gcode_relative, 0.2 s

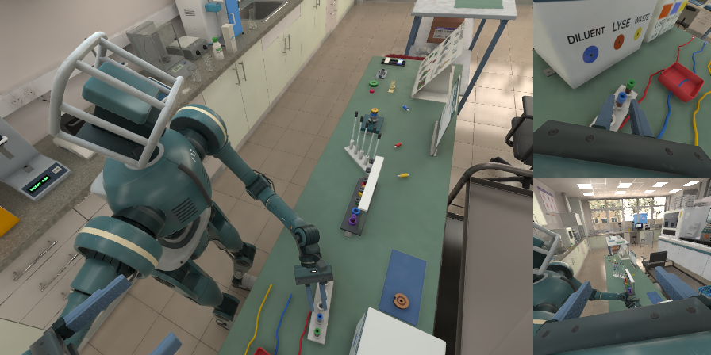R 308 -331 603, 38 92 -10, 92 -36 15, 110. L 502 -133 72, 30 -76 -57, -93 -37 0, 27. Base. Camera 512 -354 924, -27 60 -75, 95 28 -12

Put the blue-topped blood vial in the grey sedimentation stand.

T2 G91 G1 X5.3 Y-14.9 Z-11.3
